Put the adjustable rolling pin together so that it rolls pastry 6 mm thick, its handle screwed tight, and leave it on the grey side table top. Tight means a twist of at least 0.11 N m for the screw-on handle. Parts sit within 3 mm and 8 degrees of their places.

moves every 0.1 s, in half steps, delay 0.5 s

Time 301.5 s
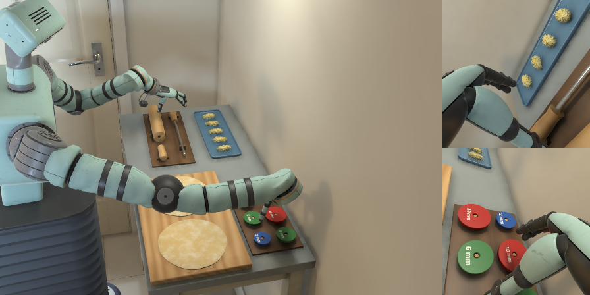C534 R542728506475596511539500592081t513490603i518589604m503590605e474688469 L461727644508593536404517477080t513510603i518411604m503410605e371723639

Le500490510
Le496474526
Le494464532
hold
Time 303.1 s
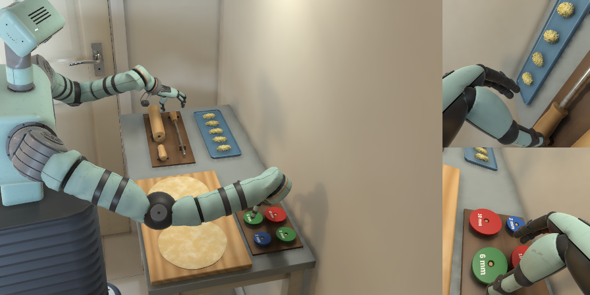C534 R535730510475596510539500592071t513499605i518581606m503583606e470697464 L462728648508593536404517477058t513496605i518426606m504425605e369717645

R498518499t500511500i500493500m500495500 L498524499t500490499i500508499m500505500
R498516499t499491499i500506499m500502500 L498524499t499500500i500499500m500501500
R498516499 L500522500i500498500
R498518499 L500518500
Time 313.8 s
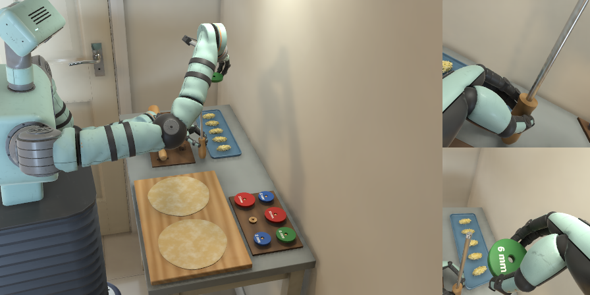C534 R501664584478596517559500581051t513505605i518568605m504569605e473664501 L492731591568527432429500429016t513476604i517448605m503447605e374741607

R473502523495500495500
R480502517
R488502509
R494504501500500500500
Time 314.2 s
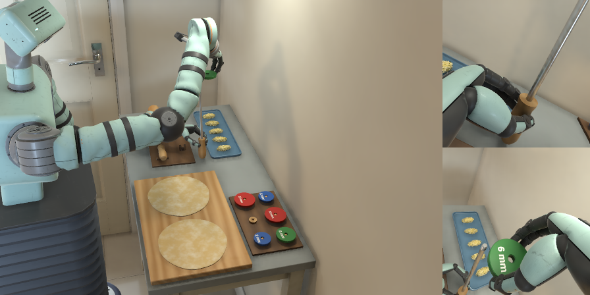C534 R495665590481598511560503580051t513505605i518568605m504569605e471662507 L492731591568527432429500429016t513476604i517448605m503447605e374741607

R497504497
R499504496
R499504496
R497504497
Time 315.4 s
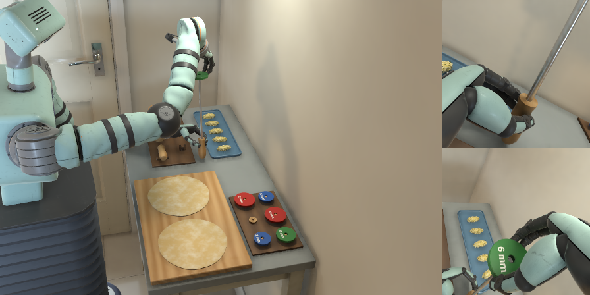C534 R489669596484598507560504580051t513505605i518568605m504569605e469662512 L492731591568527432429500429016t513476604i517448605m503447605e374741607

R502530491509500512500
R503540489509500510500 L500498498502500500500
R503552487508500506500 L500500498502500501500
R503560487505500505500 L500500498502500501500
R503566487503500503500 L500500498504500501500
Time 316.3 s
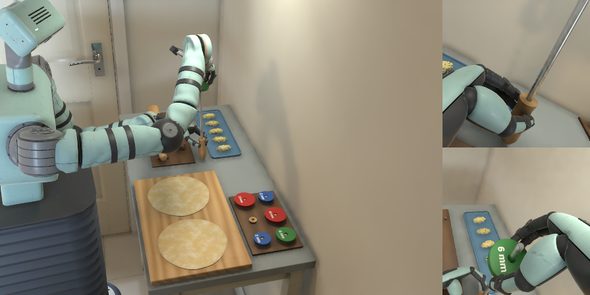C534 R490680594475596514560503580051t513505605i518568605m504569605e471673506 L492731591568528432429500429016t513476604i517448605m503447605e374741607

R504570491502500501500 L500500498502498501500
R502570491504500501500 L500502498504498501500
R500568492504500501500 L500500498504500501500
R500558494502500501500 L498500499
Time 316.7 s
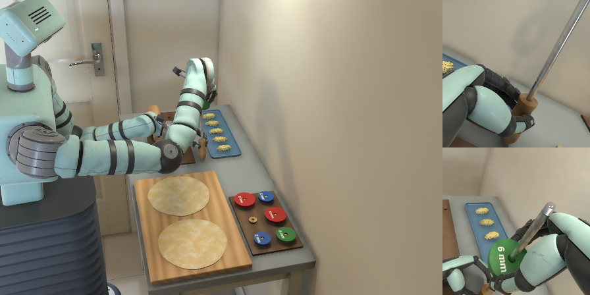C534 R491695592474595517560502580051t513505605i518568605m504569605e470686502 L492732591568531433429501429016t513476604i517448605m503447605e375741607

R501550496502500501500 L498500500502500501500
R499542496 L498500500502500501500
R497532497502500500500 L500498498502500501500
R498516499
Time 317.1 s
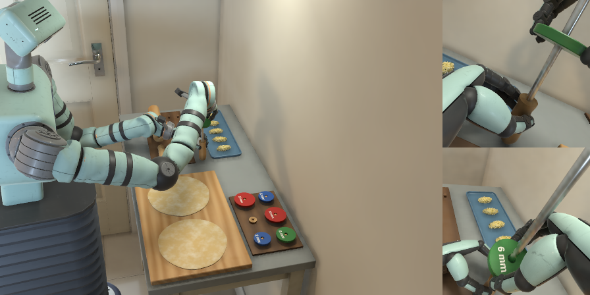C534 R492711591472594519560501580051t513505605i518568605m504569605e467697498 L492733591568534435430502429016t513476604i517448605m503447605e375741606

hold
hold
hold
Lt501493498i500504499m500503499
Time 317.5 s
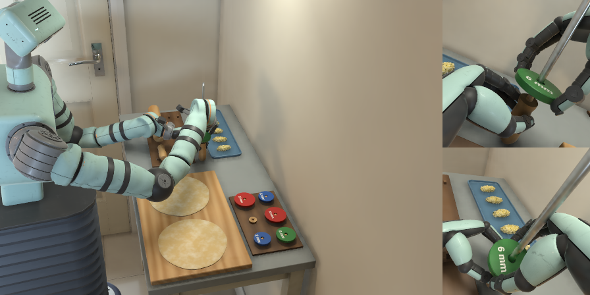C534 R492724590471593521560500580051t513505605i518568605m504569605e465703496 L492734591567536435430503429016t513476604i517448605m503446605e375741606

Lt500499500i500501500m500501500
Lt500501500i500499500m500499500
Lt500501500i500498500m500498500
Lt500502500i500498500m500497500
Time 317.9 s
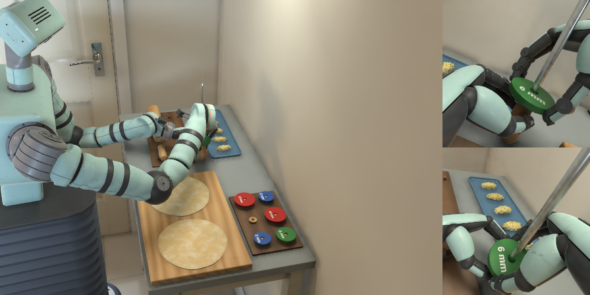C534 R492726590471593522560500580051t513505605i518568605m504569605e464705496 L492734591567536435430503429016t513476604i517448605m503446605e375741606

Lt500502500i500497500m500497500
Lt500508500i500491500m500491500
L498498500t500513500i500486500m500487500
Lt501516500i500483500m500484500
Lt501511500i501488500
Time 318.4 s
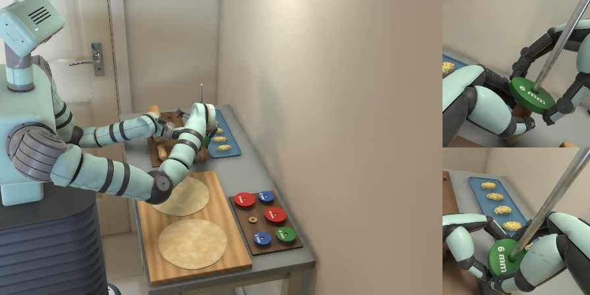C534 R492726590471593522560500580051t513505605i518568605m504569605e464705496 L492734591567536435430503429020t512478604i517446605m503445606e375741606

hold
Lt500502500
hold
hold
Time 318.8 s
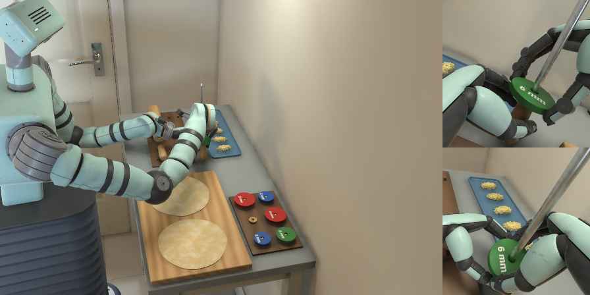C534 R492726590471593522560500580051t513505605i518568605m504569605e464705496 L492734591567536435430503429036t512485604i517438605m503436606e375741606

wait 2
L496496499
L494494501
R500498498 L488488509
R500500498 L478482518
R498502499 L468478529
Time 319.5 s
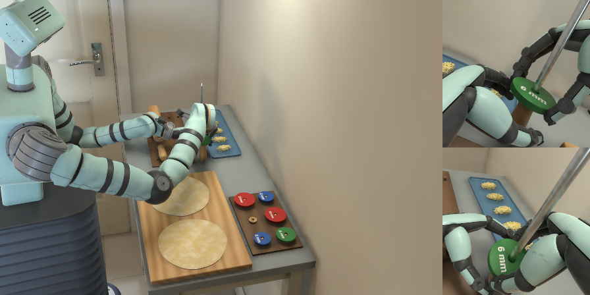C534 R492726590471593522560500580051t513505605i518568605m504569605e464705496 L492734591567536435430503429058t513496605i518426605m503425606e375741606

R498502499 L461474534502502500500
R498502499 L458474539507504502500
L455478542513504503500
R498500499 L453482543522508505500
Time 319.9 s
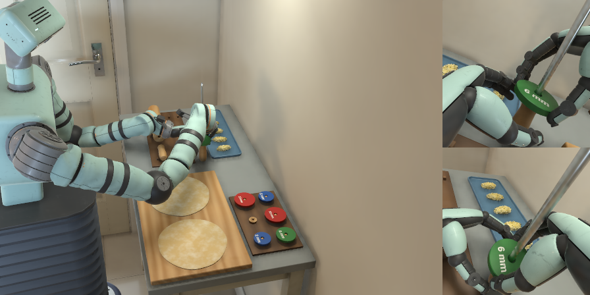C534 R493726590471593522560500580051t513505605i518568605m504569605e464705496 L490733592567536435430503429058t513496605i518426605m503425606e374740607

L451484543528510505500
L451488545531512507500
L451490545531512509500
L451488545533512508500
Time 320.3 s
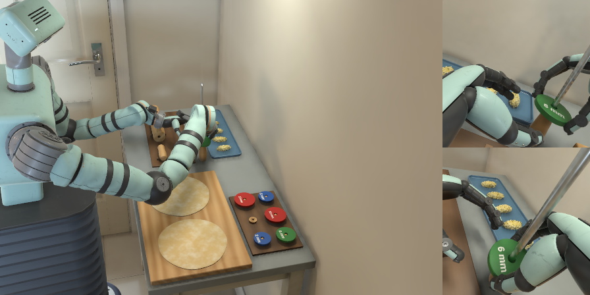C534 R493727590471593522560500580051t513505605i518568605m504569605e464705496 L482728601566540436429505430058t513496605i518426605m503425606e368739615

L450490546533512508500
L451490543533512508500
L451490543533512508500
L451490543533512508500
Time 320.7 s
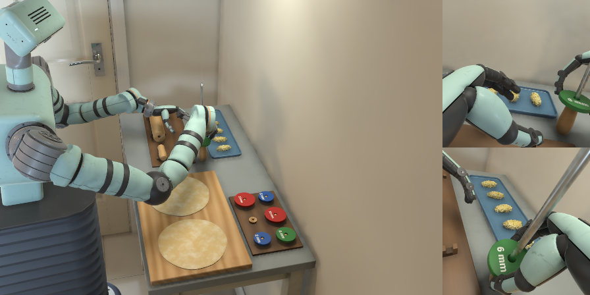C534 R492728590471593522560500580051t513505605i518568605m504569605e463706496 L471727611559556441423515438058t513496605i518426605m503425606e359732630

L451490543533512508500
L451490543533512508500
L449492544533512510500
L449492544533512510500
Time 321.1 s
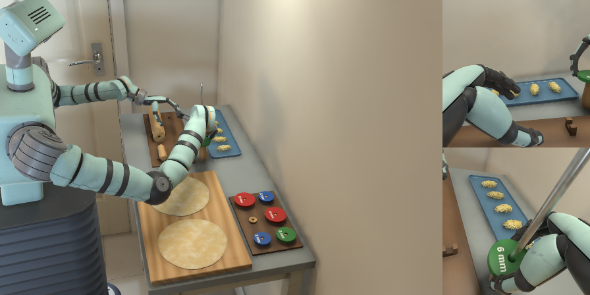C534 R492728590471593522560500580051t513505605i518568605m504569605e463706496 L460726622550573453417525450058t513496605i518426605m503425606e349719643

L451490543533512508500
L463492532524508506500
L483496513511504503500
hold
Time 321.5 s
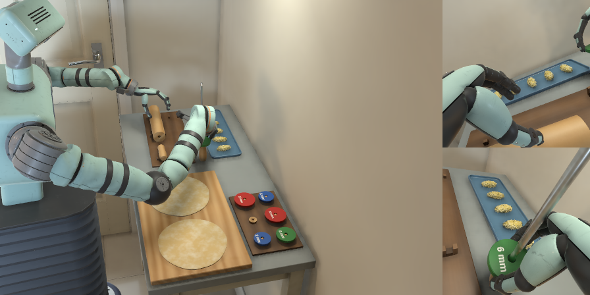C534 R492728590471593522560500580051t513505605i518568605m504569605e463706496 L449724632542585469411530465058t513496605i518426605m503425606e339703651

L500496498
hold
hold
Le501518496
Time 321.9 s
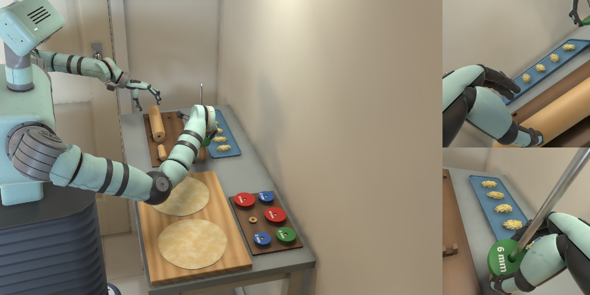C534 R492728590471593522560500580051t513505605i518568605m504569605e463706496 L440724641535592484408531477058t513496605i518426605m503425606e331688655

Le500550485
Le500574475
Le507582469
Le512582464
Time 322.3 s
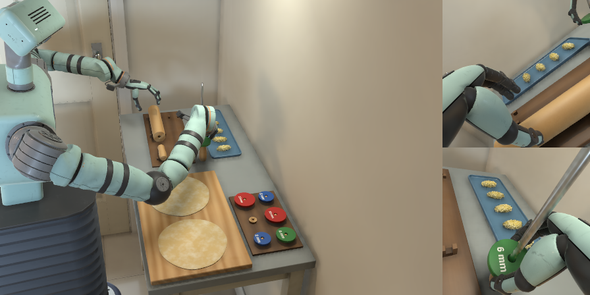C534 R493728590471593521560500580051t513505605i518568605m504569605e463706496 L440724641535593484407531478058t513496605i518426605m503425606e330687655

Le517576463
hold
Le506516492
hold
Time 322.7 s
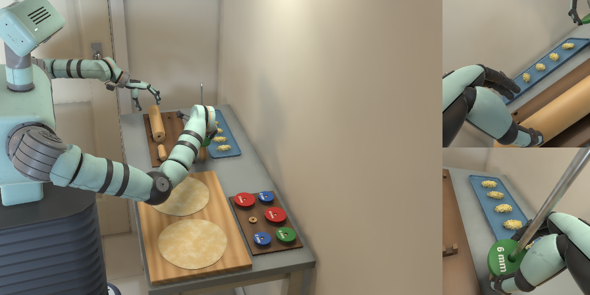C534 R492728590471593521560500580051t513505605i518568605m504569605e464706496 L440724641535592484407531478058t513496605i518426605m503425606e330696652

hold
L507520494
L514542490498502499500
L516544490496502499500
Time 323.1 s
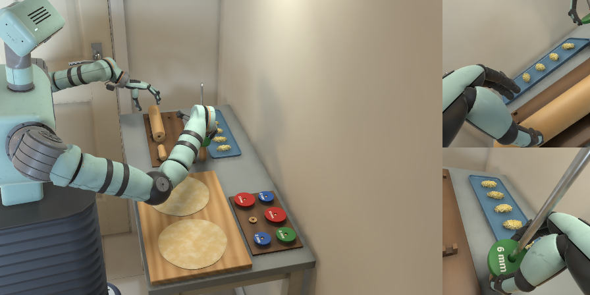C534 R492728590471593521560500580051t513505605i518568605m504569605e464706496 L440724641535593484407531478058t513496605i518426605m503425606e332710645

L516540490
L512532491
L509524494
L509522494500500498500
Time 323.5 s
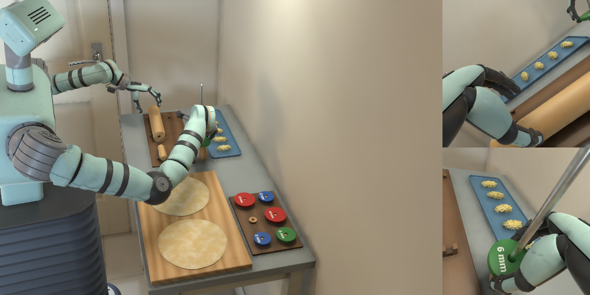C534 R492728590471593521560500580051t513505605i518568605m504569605e464706496 L441727641535592484407531478058t513496605i518426605m503425606e333712644

L506520492
L503510495500500500500
hold
hold
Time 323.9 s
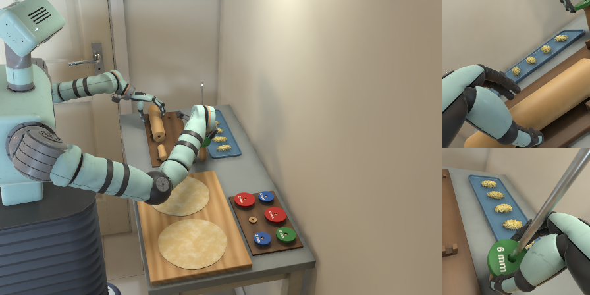C534 R493728590471593521560500580051t513505605i518568605m504569605e464706496 L444736639535592482407531478058t513496605i518426605m503425606e335718641

hold
Lt500495500i500505500m500505500
hold
L499496496t500495500m500505500
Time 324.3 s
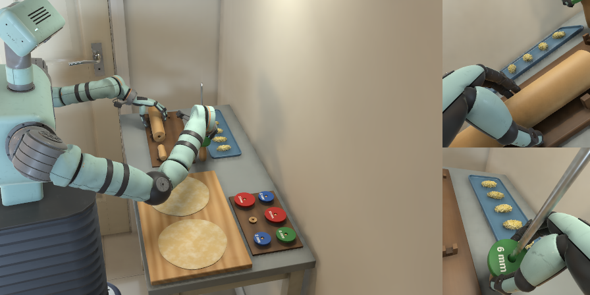C534 R492728590471593521560500580051t513505605i518568605m504569605e464706496 L446740638535592482407531478058t513496605i518426605m503425606e337720639

Lt500496500i500505500m500505500
Lt500496500i500505500m500506500
Lt500496500i500505500m500506500
Lt500496500i500499500m500503500
Li500502500m500502499
Lt501488498i500509498m500505498
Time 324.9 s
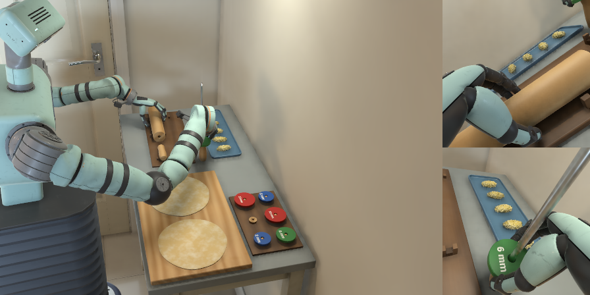C534 R492728590471593521560500580051t513505605i518568605m504569605e464706496 L446740638535592482407531478049t513492605i518430605m503430606e337720639

Lt501479496i499516497m501508497
Lt502476495i499516497m501509498
Lt502475494i499517497m500510498
hold
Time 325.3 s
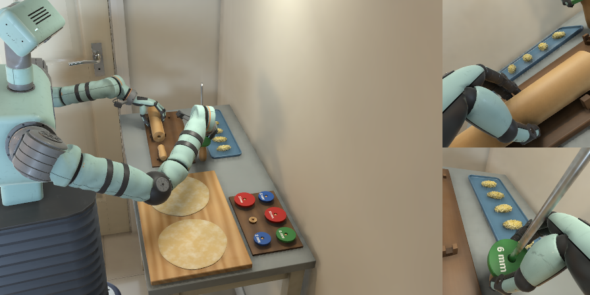C534 R493728590471593521560500580051t513505605i518568605m504569605e464706496 L446740638535592482407531478042t513489605i518434606m503434606e337720639

hold
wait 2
L500474498e506496507
L500450498e510486516
L500438498498500500500e510476524
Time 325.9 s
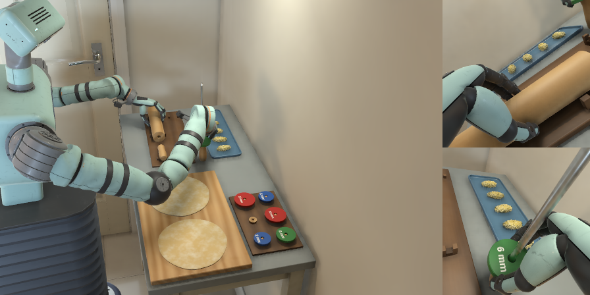C534 R492728590471593521560500580051t513505605i518568605m504569605e464706496 L446740638535592482407531478039t513487604i518436605m503435605e337720639

L501434496496500499500
L508434492489502499500
L516434488483504498500
L523432484475504498500
L530428480467506498500
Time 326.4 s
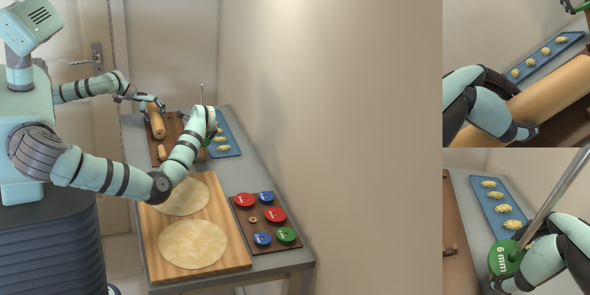C534 R493728590471593521560500580051t513505605i518568605m504569605e464706496 L446733638535592481407531478038t513487605i517436605m503436605e337719640

L533428477465506499500e549478523
L533428477465506499500e551486516
L533428477462506497500e551486514
L533430475462506497500
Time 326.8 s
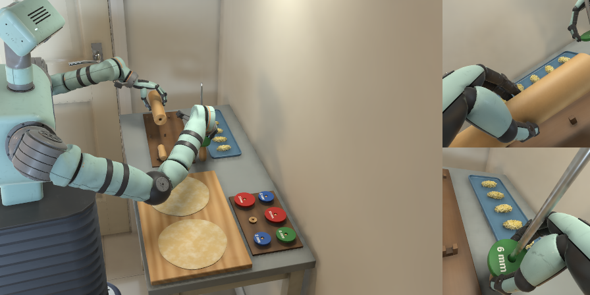C534 R492728590471593521560500580051t513505605i518568605m504569605e463706496 L449720637535589472407529477038t513487605i517436605m503436605e341712647

L533430475464506497500
L533430475464506497500
L533430475462506497500t501475494
L533430475462506497500
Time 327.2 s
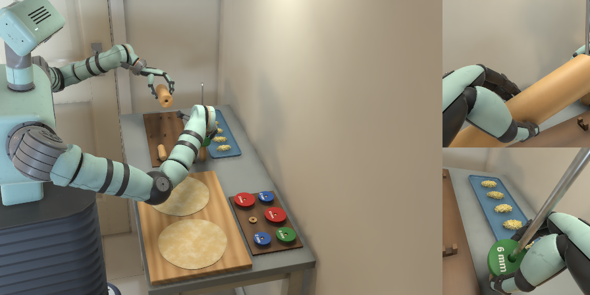C534 R493728590471593521560500580051t513505605i518568605m504569605e463706496 L456704631534578447406523474038t513487605i517436605m503436605e351706652

L533432475462506497500
L535432475464506497500
L534430473464506497500
L533430473462506497500e558502484
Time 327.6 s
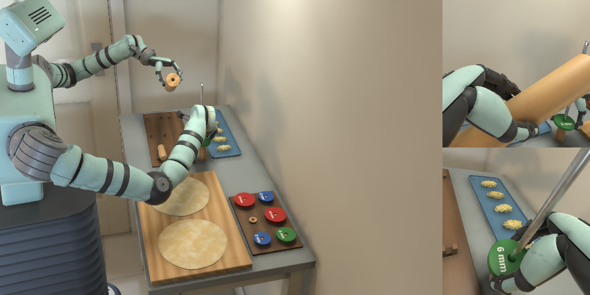C534 R493728590471593521560500580051t513505605i518568605m504569605e463706496 L464689626532559426405517473038t513487605i517436605m503436605e361703655

L533432473462506497500e559504481
L534432473464506497500e557500482
L534432471462506497500e557498480
L532432471463506499500e554496476
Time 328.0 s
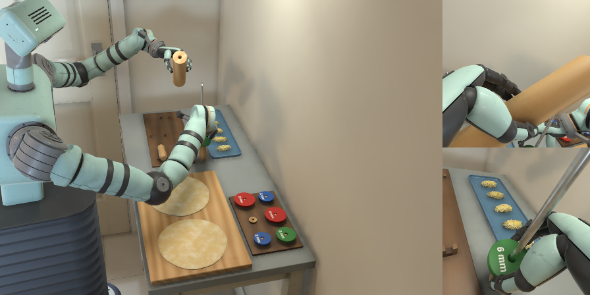C534 R493728590471593521560500580051t513505605i518568605m504569605e464706496 L472674620528535411404511474038t512487604i517436605m503436605e373701654

L532434471465504499500
L532438469467504498500
L524448465470504497500
L519462462479502499500
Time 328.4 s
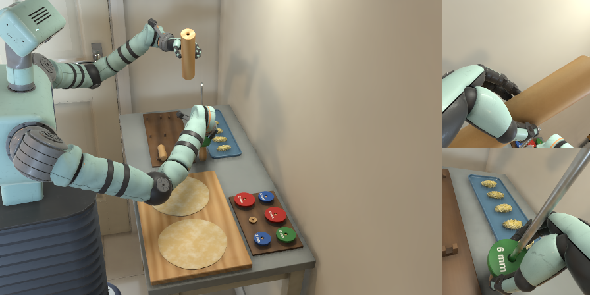C534 R493728590471593521560500580051t513505605i518568605m504569605e464706496 L480659615524508403403506477038t511487604i517436605m503436605e385701651

L512478458487502499500
L505492455
L503500454
L503500454
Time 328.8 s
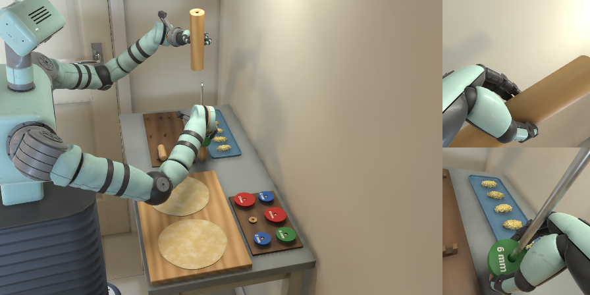C534 R493728590471593521560500580051t513505605i518568605m504569605e463706496 L487645609519482403402501480038t511487604i517436605m503436606e396699646

L503500454t504475494
L501502456
L499500471
hold
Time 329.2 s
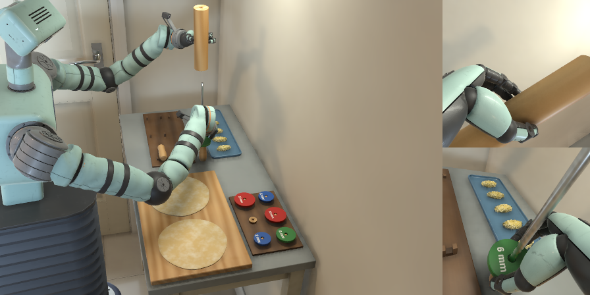C534 R493728590471593521560500580051t513505605i518568605m504569605e463706496 L490641600518474405402500482038t511487604i517436605m503436606e401700642

L497496497
hold
hold
Li500514497
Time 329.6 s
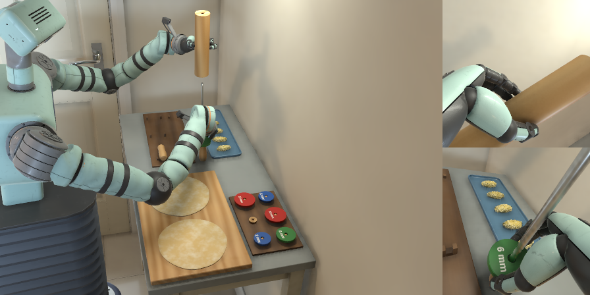C534 R493728590471593521560500580051t513505605i518568605m504569605e463706496 L491643591518474405402500482038t512487605i517436605m503436605e403700641

hold
hold
hold
hold
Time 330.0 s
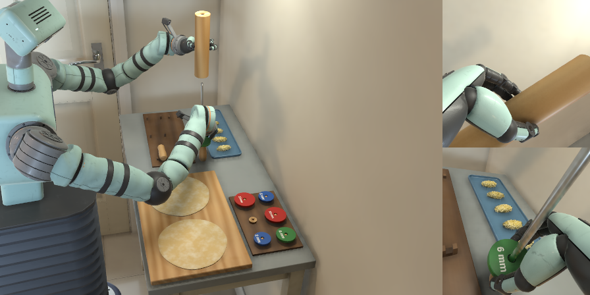C534 R493728590471593521560500580051t513505605i518568605m504569605e463706496 L491643591518474405402500482038t512487605i517436605m503436605e404700641

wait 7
L497496495
hold
hold
hold
hold
hold
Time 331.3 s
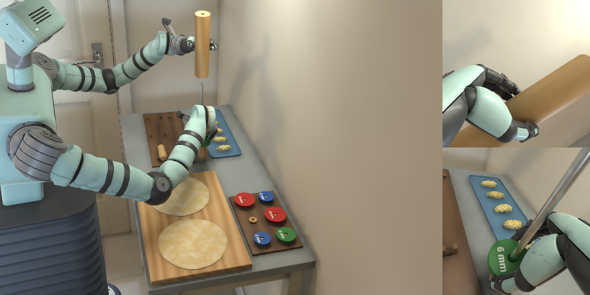C534 R493728590471593521560500580051t513505605i518568605m504569605e463706496 L491643591518474405402500482038t512487605i518436605m503436605e403700641

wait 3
L500510498495500497500
L500522500491500496500
L500522498491500496500
L497518497
L497514497498500500500
L497510497
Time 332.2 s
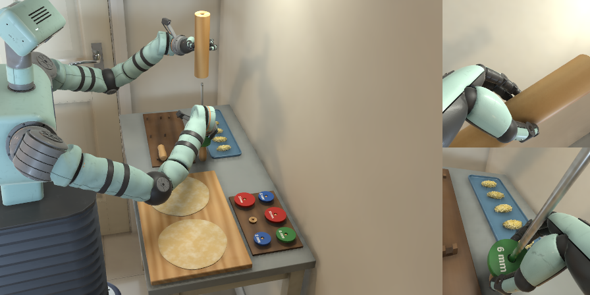C534 R493728590471593522560500580051t513505605i518568605m504569605e463706496 L491643591518474405402500482038t512487605i518436605m503436605e403700641

L497508497
L497508497
hold
hold
